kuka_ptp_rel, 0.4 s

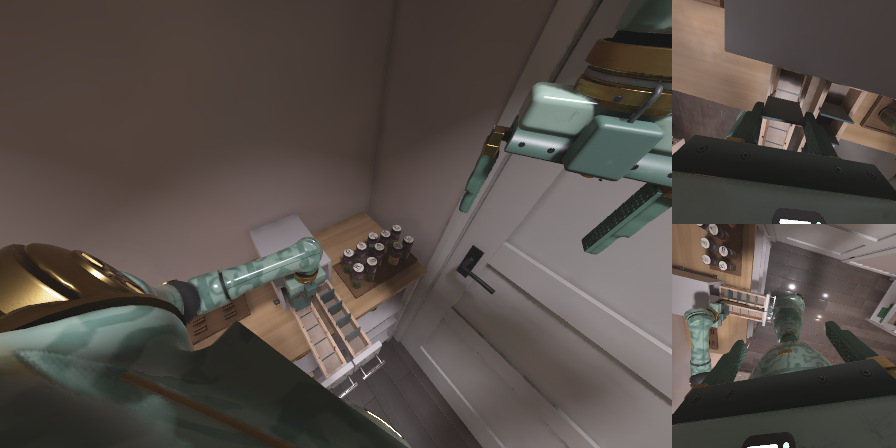R joints 124 20 -93 100 -94 114 -137, 346 -42 1492, 0 0 -100, 0 -100 0, 110. L joints 9 36 -30 98 74 -117 132, 318 306 1001, -13 7 -99, 89 -43 -15, 55. Torso joints 620. Base. Head 32 45. Camera 82 43 1661, 61 37 -70, 52 -85 0

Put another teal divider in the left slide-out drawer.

L: PTP_REL {A1 -0.28, A2 -0.50, A3 -0.21, A4 -1.03, A5 -1.72, A6 1.64, A7 -0.81}
L: GRIP(45.0)
